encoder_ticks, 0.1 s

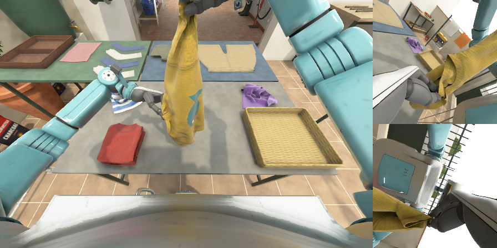R joints 92 12 -49 63 157 -108 -127, 368 -6 1380, -36 87 -34, -93 -31 18, 0, tips 15 38 125, 22 48 125, 5 48 125. L joints 48 35 -44 88 120 -83 26, 376 76 1100, -84 -51 -16, -53 77 35, 0, tips 13 -44 124, 22 -48 125, 4 -44 124. Torso joints 388. Base. Head 0 56. Camera 114 0 1433, 56 0 -83, 0 -100 0
3091,2182,1490,2770,3839,818,608,0,15,38,125,22,48,125,5,48,125,2597,2442,1551,3045,3416,1100,2346,0,13,-44,124,22,-48,125,4,-44,124,388,0,0,2048,2049,2686

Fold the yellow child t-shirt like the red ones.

3092,2182,1490,2770,3839,817,608,0,20,77,104,17,22,110,5,35,118,2565,2455,1600,3019,3438,1114,2260,0,20,-79,103,18,-23,111,5,-34,117,388,0,0,2048,2050,2685
